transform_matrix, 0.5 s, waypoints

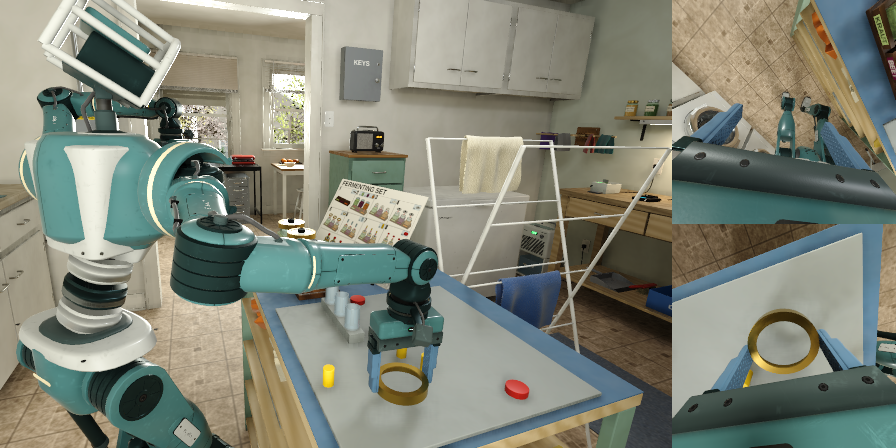R 111 -619 58, 0 1 -100, -72 70 0, 88. L 352 221 288, 0 0 -100, 0 -100 0, 110. Base. Camera -436 -784 469, 85 46 -25, 49 -87 3
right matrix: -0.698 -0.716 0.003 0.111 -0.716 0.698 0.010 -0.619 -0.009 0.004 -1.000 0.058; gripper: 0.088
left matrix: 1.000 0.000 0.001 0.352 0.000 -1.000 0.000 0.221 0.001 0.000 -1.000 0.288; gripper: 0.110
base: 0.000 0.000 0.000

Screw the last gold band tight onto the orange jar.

right matrix: -0.157 -0.988 0.003 0.189 -0.987 0.157 0.013 -0.531 -0.013 -0.001 -1.000 0.136; gripper: 0.078
left matrix: 1.000 0.000 0.000 0.352 0.000 -1.000 -0.001 0.221 0.000 0.001 -1.000 0.288
